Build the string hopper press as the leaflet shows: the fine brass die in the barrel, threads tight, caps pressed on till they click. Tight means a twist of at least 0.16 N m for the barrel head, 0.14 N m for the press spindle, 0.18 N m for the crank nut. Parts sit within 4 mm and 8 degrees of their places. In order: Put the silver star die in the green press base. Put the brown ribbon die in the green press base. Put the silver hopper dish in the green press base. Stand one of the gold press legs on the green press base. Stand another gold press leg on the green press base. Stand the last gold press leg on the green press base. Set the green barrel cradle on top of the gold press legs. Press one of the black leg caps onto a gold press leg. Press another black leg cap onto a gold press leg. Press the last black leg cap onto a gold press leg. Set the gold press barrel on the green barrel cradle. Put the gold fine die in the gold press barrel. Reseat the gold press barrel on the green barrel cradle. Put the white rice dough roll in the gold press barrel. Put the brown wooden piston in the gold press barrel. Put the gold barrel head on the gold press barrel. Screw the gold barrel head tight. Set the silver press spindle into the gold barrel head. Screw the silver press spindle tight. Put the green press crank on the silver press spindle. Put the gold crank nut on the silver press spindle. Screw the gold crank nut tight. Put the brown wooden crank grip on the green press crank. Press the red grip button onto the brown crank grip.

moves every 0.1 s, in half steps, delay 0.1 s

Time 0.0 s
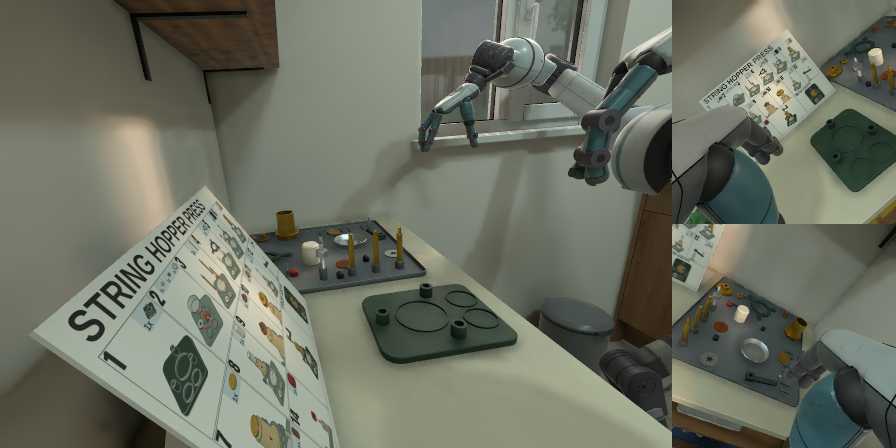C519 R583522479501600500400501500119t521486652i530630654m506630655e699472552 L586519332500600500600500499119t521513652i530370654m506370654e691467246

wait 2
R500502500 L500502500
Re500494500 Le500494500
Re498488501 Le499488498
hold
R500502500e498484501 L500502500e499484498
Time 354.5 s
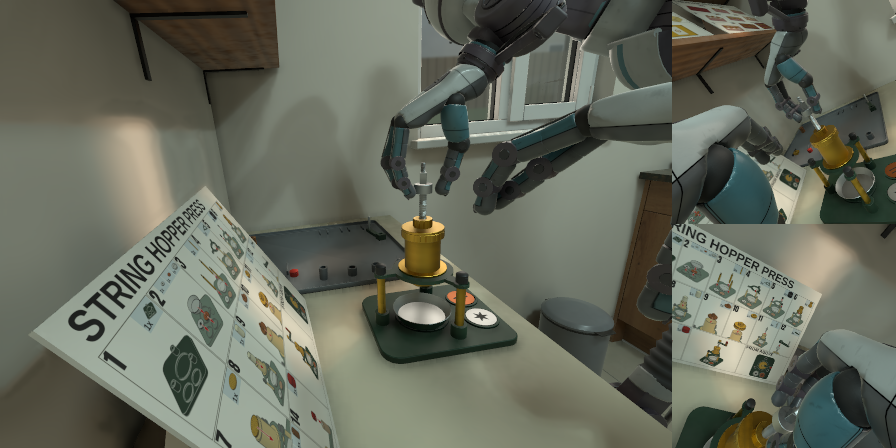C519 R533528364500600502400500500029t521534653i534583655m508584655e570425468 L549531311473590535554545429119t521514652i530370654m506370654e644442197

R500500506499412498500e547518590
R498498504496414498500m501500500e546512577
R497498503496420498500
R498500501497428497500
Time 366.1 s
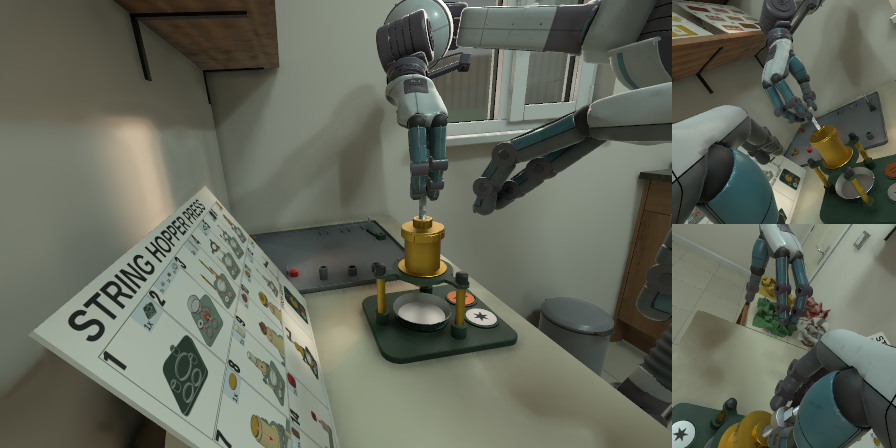C519 R533529365501600501474501404017t521539653i534576655m509578654e579438489 L549531311473590535554544429119t521514652i530370654m506370654e644442197

R502498499500544503500e512456492
R502498499501540502500e506486500
R500498500501536502500
R499498498501534502500
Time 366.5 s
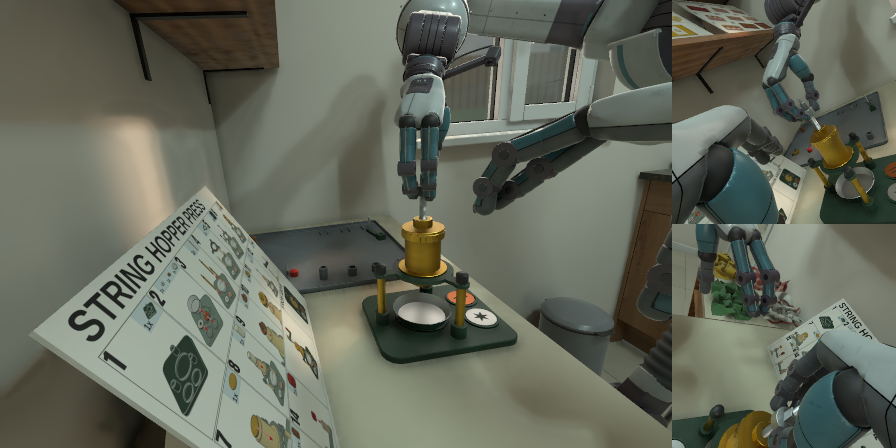C519 R533529365501600501446501416017t521540653i534576655m509578654e580432488 L549531311473590535554544428119t521514652i530370654m506370654e644442197

R500498497501532502500
R500500497501532502500
R500500500500534500500
R500498500500534500500
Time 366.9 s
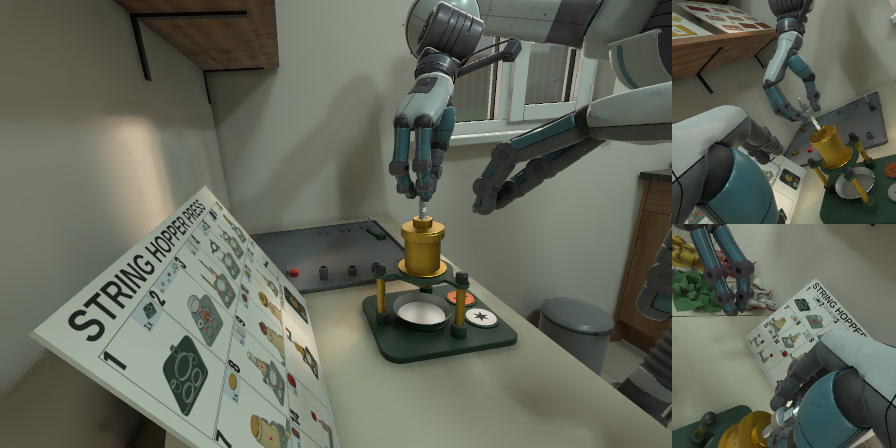C519 R533529364501600501428501431017t521539653i534576655m509578654e579433487 L549531311473590535554544428119t521514652i530370654m506370654e644442197

R499498498500534503500e491498489
R500498497500532503500
R502498499501532502500
R500498500503532500500
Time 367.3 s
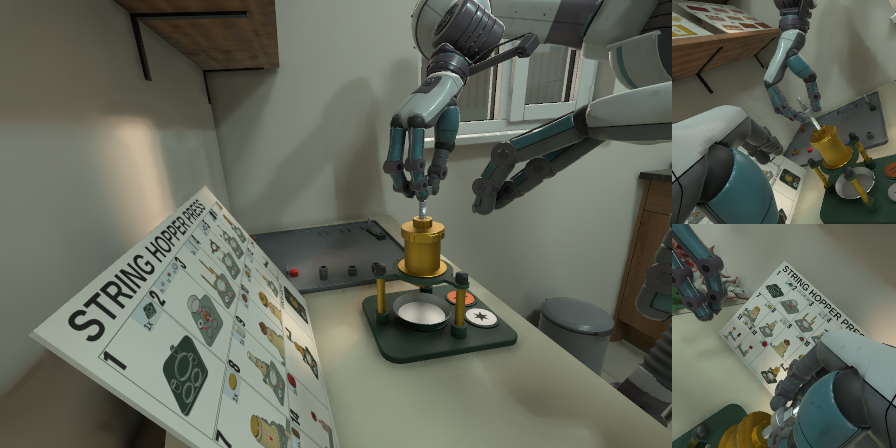C519 R533529364500600500413500450017t521540653i534576655m509578654e577433485 L549531311473590535554544428119t521514652i530370654m506370654e644442197

R499498498503532500500
R499500498500534500500e483492472
R500500500501534502500
R502498499501534502500
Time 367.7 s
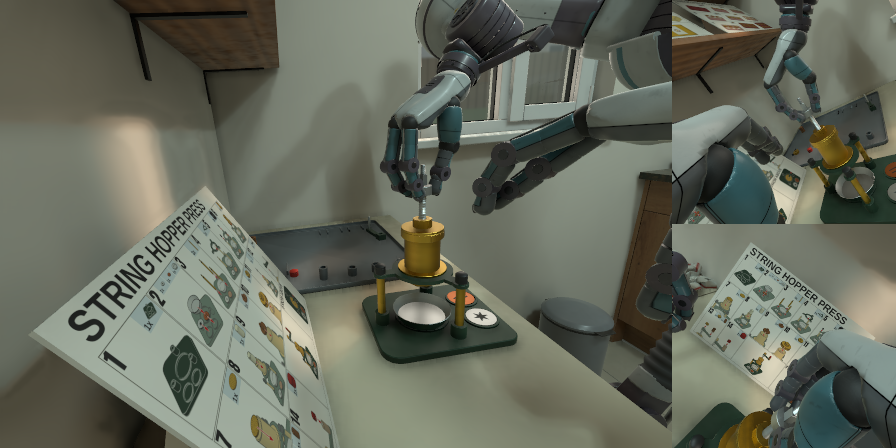C519 R533529364500600500404500472017t520539653i534576655m509578654e574432480 L549531311473590535554544428119t521514652i530370654m506370654e644442197

R499500498503532500500t507529490m499486494
R499500498502532499500
R500500500502534499500e481488461
R500500500501532502500
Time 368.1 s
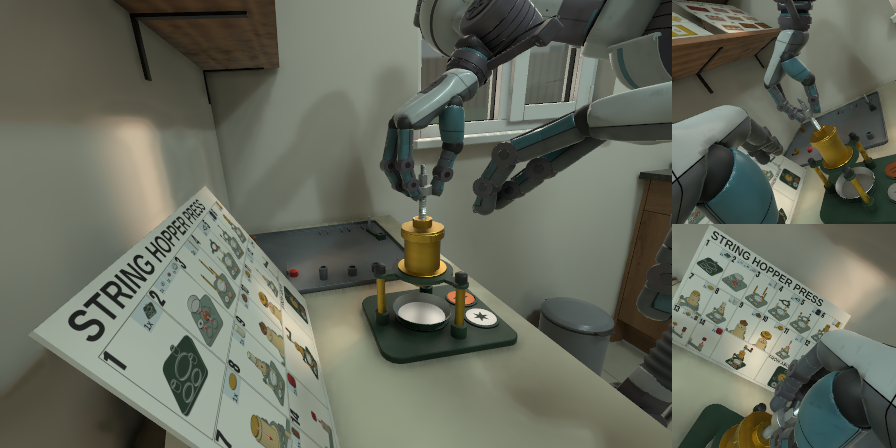C519 R533529364500600500400500495017t519539653i534575655m509578654e570432473 L549531311473590535554544428119t521514652i530370654m506370654e644442197

R500500500501524502500
R500500500502518499500
R498500501502514499500t510529490i498487495
R498500501501512502500
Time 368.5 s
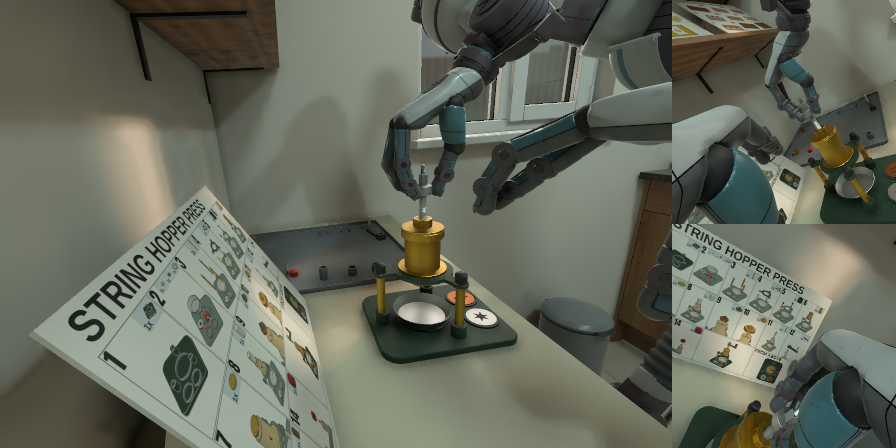C519 R533529364500600501400500509017t518539653i534574655m509579654e568431469 L549531311473590535554544428119t521514652i530370654m506370654e644442197

R500500500501512502500
R500500500500512500500t512530489
R500500500500512500500
R500500500500512500500
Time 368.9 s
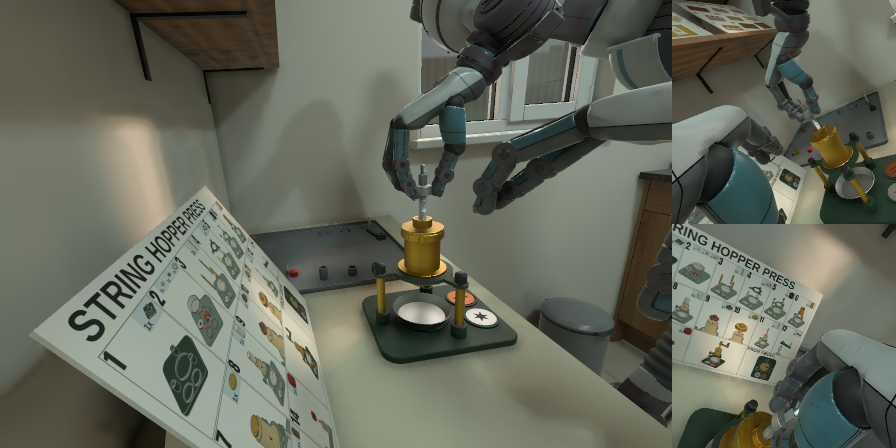C519 R533529364500600501401500516016t518540653i535574654m509578654e567431467 L549531311473590535554544428119t521514652i530370654m506370654e644442197

R500500500500512500500
R500500500500500500500
Rt513529490i496487495m499485493
hold
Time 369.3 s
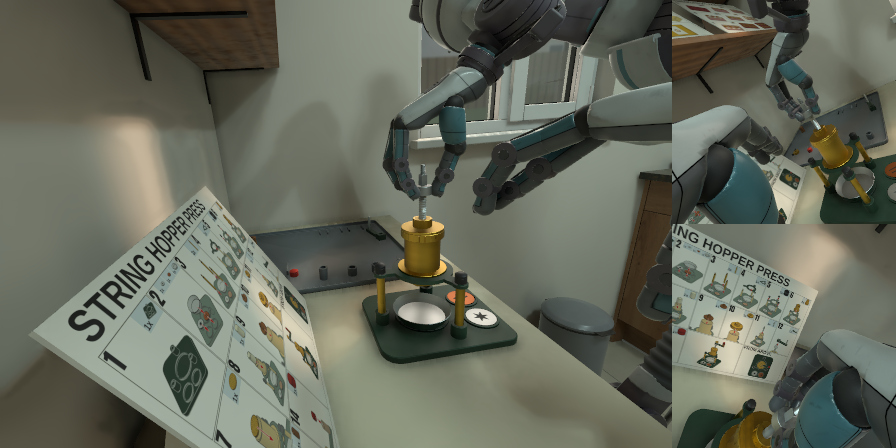C519 R533529364500600501402499518016t519540653i535575655m509578654e567431467 L549531311473590535554544428119t521514652i530370654m506370654e644442197

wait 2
Rt512526491i497487495m499486494
Rt506512497i499494498m499494498
Rt499500500i500501500m501500500
Rt500499500m500501500
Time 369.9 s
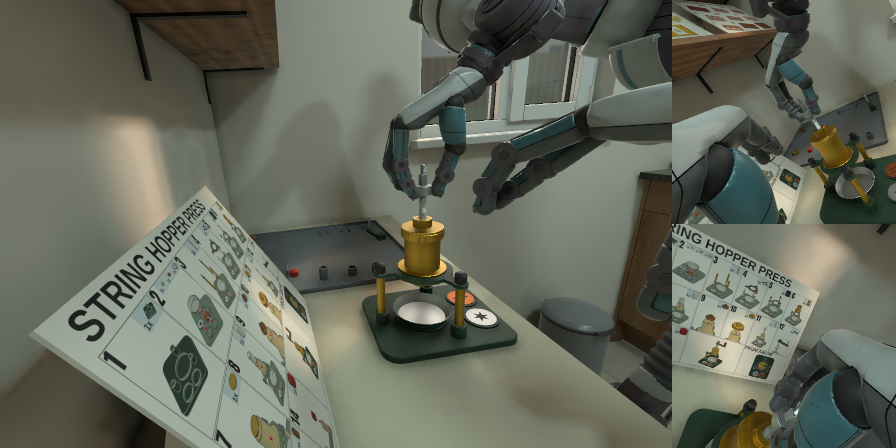C519 R533529364500600501402500518018t519539653i535575655m508579654e567431467 L549531311473590535554544428119t521514652i530370654m506370654e644442197

hold
Rt501500500i500501500m500501500
Rt500499500i500502500m500502500
Rt501495500i500507500m500506500
Rt502493500i499509500m500507500
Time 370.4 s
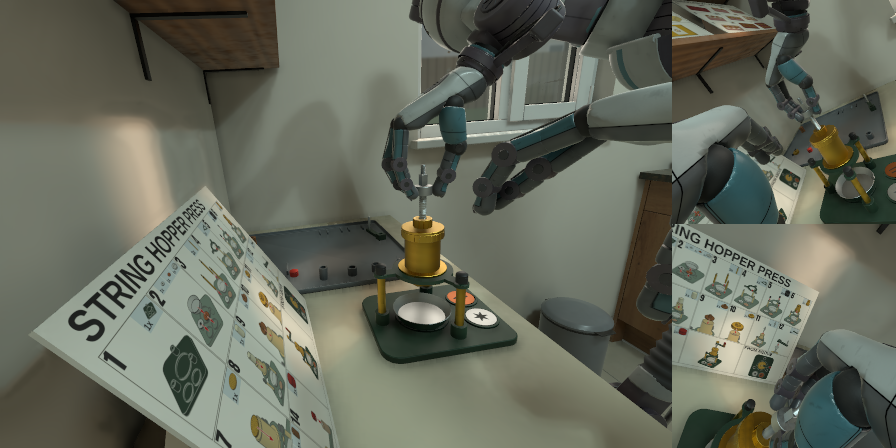C519 R533529364500600501402500518023t518536653i535578655m509581655e567431466 L549531311473590535554544428119t521514652i530370654m506370654e644442197

Rt503495500i499506500m500504500
Rt502498500i499502500m501500500
Rm500498500
Ri500499500m500498500
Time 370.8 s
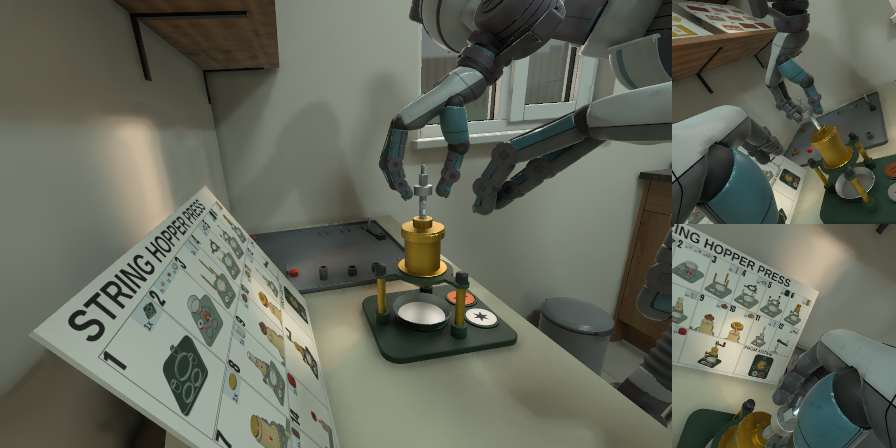C519 R533529364500600501402500518033t521531653i534585655m509585655e567431466 L549531311473590535554544428119t521514652i530370654m506370654e644442197

hold
R500498500
hold
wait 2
R500486500t500502500i500498500m500498500
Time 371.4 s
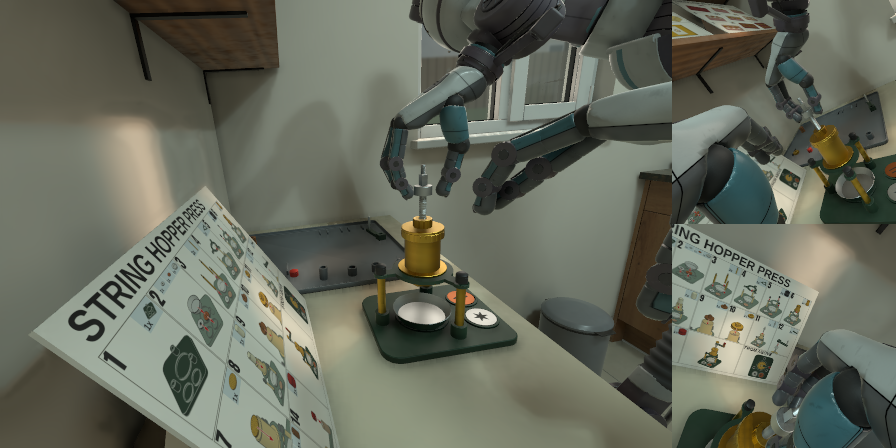C519 R533529364500600501402500518033t521531653i534584655m509584655e567431466 L549531311473590535554544428119t521514652i530370654m506370654e644442197

R500470500t501504499i499497499m500498499
R500452500t500501500i500499500m500499500e515472508
R501446502t500501500e518466505
R501446502e518468508
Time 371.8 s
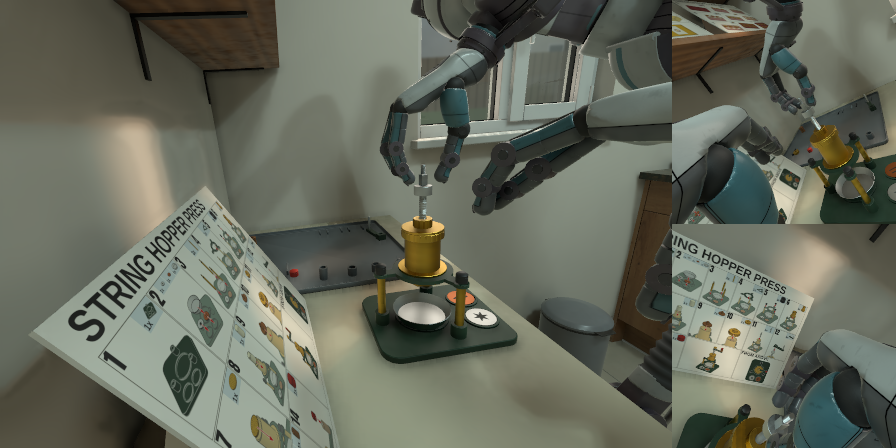C519 R533520364500600501402500518029t521533653i534583655m509583654e569427468 L549531311473590535554544428119t521514652i530370654m506370654e644442197

R500452500
R500474500
R499492498
hold
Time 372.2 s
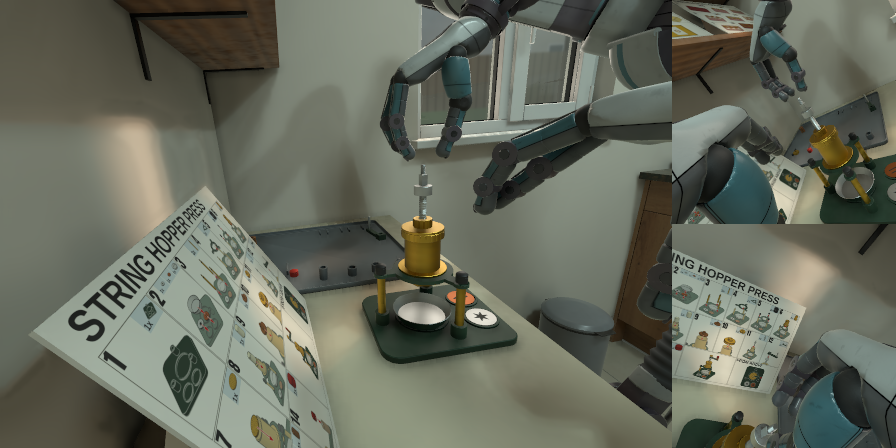C519 R533514364500600501402500518029t521534653i534583655m509583654e571423469 L549531311473590535554544428119t521514652i530370654m506370654e644442197

hold
hold
Rt500495501i499507501m500495497
Rt500481503i497522503m498480483
Rt500469502i493535501m498474463
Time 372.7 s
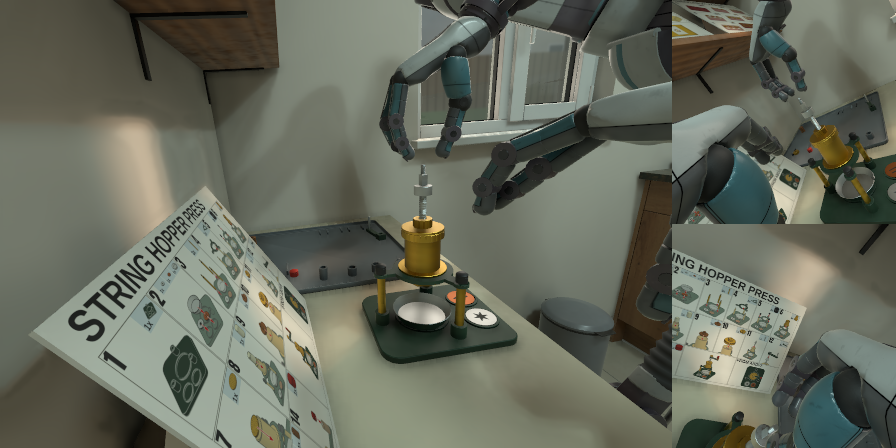C519 R533514364500600501402500518032t521531654i533587656m509580653e571423469 L549531311473590535554544428119t521514652i530370654m506370654e644442197

Rt500460498i492534498m500478450
Rt500470496i493525495m501491458
Rt500482496i494513496m501497479
Rm501499493
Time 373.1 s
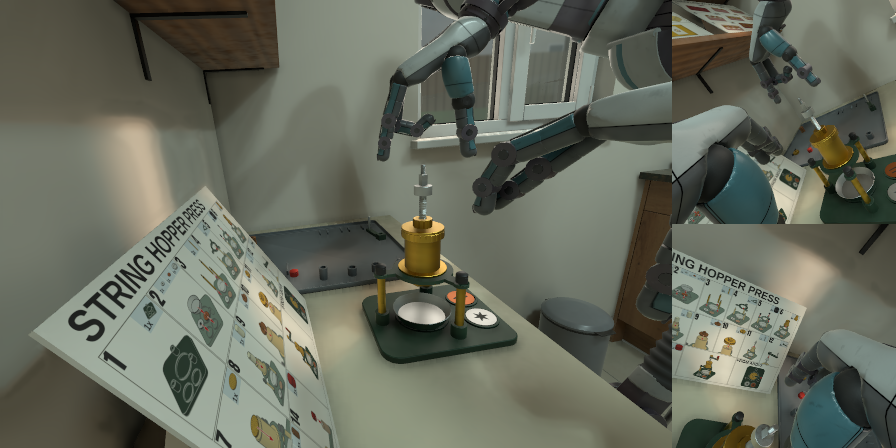C519 R533514364500600501402500518079t521490653i525626654m508555599e571423469 L549531311473590535554544428119t521514652i530370654m506370654e644442197

Rm500500496
Rt500504501i499495501
R501494513500502500500t500509502i499489502
R499486530500508500500t500512502i499487502
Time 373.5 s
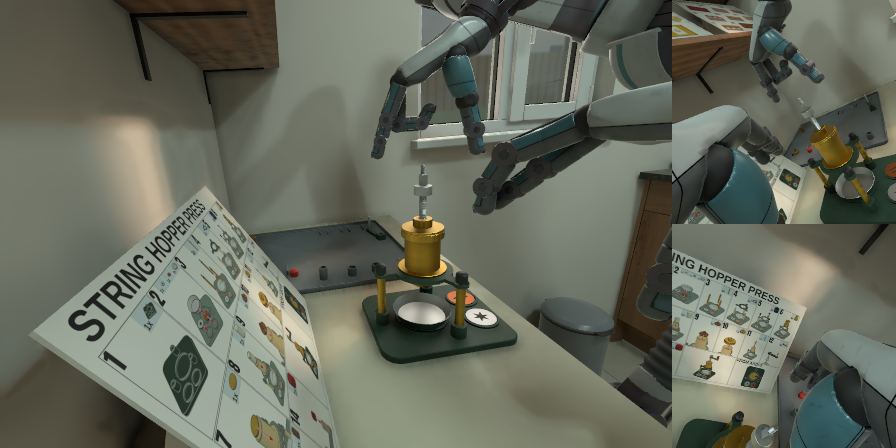C519 R533514364500600501402500518081t521489652i522627653m508554593e572423469 L549531311473590535554544428119t521514652i530370654m506370654e644442197

R499480554500514500500t500513501i500487501e528490542
R497480572500516500500t500511500i500489500e537492555
R497496588500520500500t500509500i500489500e538506562
R496520596500524500500t500508499i500490495e534522563
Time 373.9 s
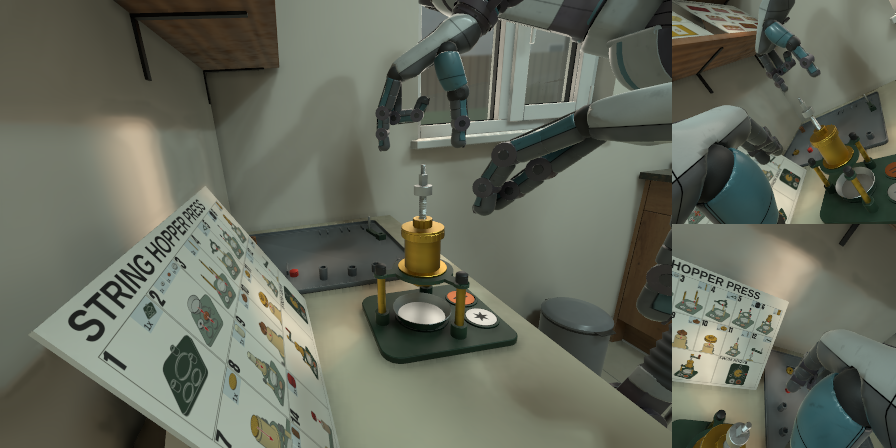C519 R532510376499600500404499528058t521504654i521610655m508554593e579423480 L549531311473590535554545429119t521514652i530370654m506370654e644442197

R495542597500526500500t500508498i501490490e529532557
R495556595502526499500t501509492i503490485e525536553
R497564593502526499500t502510486i503491485e524540551
R495566595502526499500t502510482i502491490e525544550
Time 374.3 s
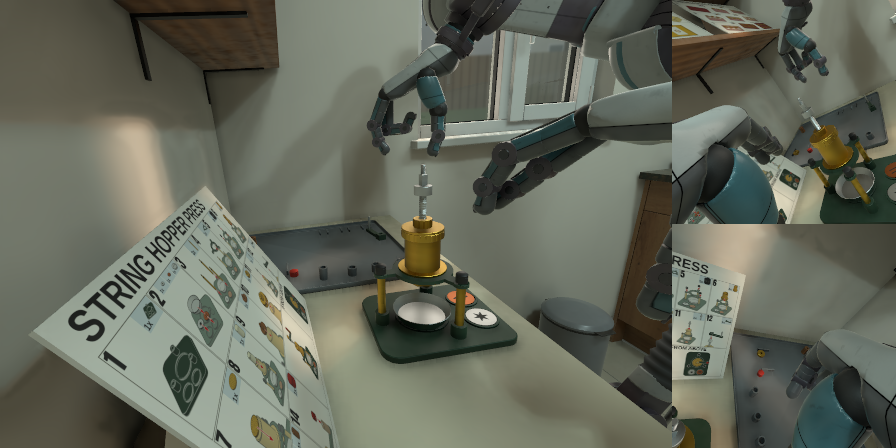C519 R532519396500600500411500545039t522515649i523595642m508554593e585431492 L549531311473590535554544429119t521514652i530370654m506370654e644442197

R496564596501528502500t502507487i502491496e528544550
R498566595501528502500t501507493i501497499e527544546
R497564593500526500500t500508498i500496500e531552547
R497566593502526499500t500502501i500499499e532570552
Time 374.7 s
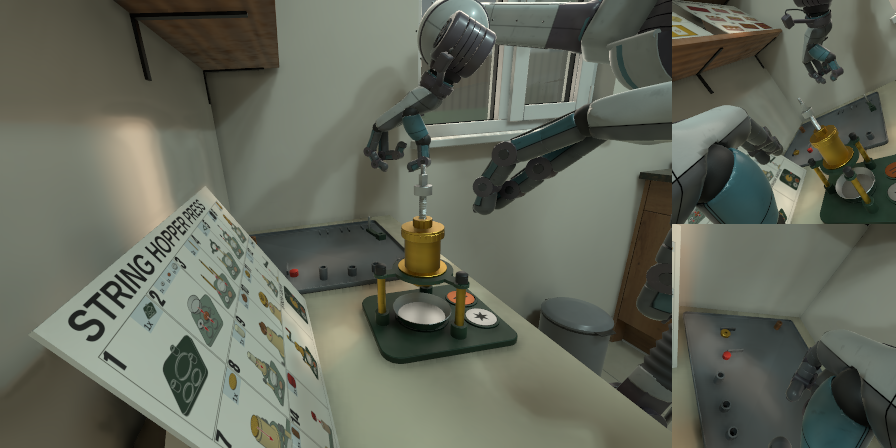C519 R531533416500600500421500562025t524525634i526587635m508554593e591441503 L549531311473590535554545429119t521514652i530370654m506370654e644442197

R495564595503526500500t500502501i501494498m500500498e534566548
R496566596501526502500t500496499i500498500m501500500e537554542
R495564595500526500500t500500499e539550538
R498566595500528500500t500504499m500500501e541564541
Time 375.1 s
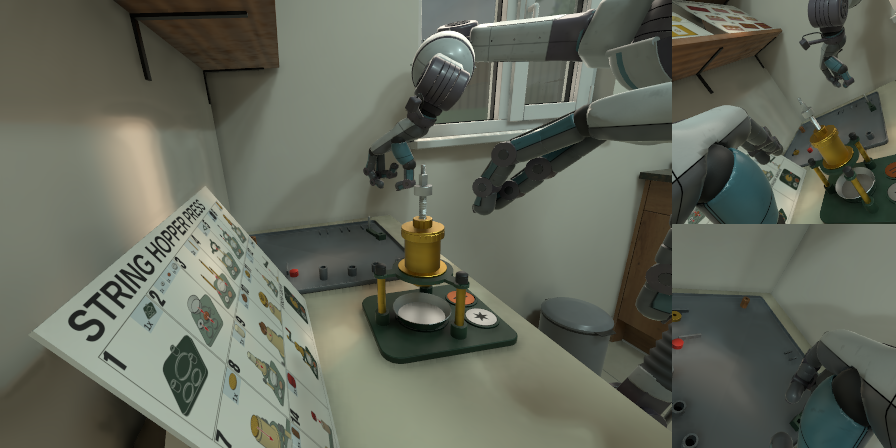C519 R530546436500600500434500575021t524527634i526583634m509554592e599453512 L549531311473590535554544429119t521514652i530370654m506370654e644442197

R497562593501526502500t500505500
R498568595501526502500t500505500
R494556587501524502500t500505498i501494498m500500498
R498556579500522500500t500499500i500501500m500500499
